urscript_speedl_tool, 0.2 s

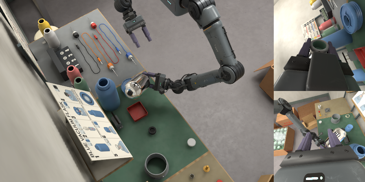R -67 1142 888, 43 57 -70, -85 0 -53, 56. L -88 1474 877, -95 0 31, -20 77 -60, 56. Camera 1627, -8 88 47, 100 9 0

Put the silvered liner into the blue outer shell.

speedl(in_tool([-0.050, 0.017, 0.037, -0.09, 0.00, 0.06]), a=5) # right
rq_move(103) # right
speedl(in_tool([-0.005, -0.003, -0.003, -0.21, -0.34, 0.99]), a=5) # left
rq_move(139) # left
